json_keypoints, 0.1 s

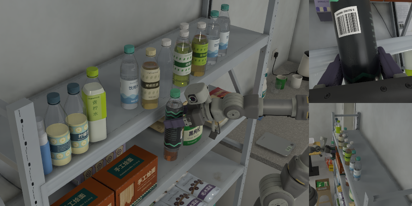R 396 157 1745, 85 36 -39, -39 92 0, 65. Camera -264 1122 2520, 52 -68 -52, -79 -62 3
{"arm": {"points": [294.7, 114.0, 1792.4, 412.8, 118.0, 1745.2, 379.6, 196.1, 1744.9]}}

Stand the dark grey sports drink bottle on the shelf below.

{"arm": {"points": [294.8, 114.0, 1766.1, 411.1, 122.5, 1718.9, 381.7, 191.6, 1718.7]}}
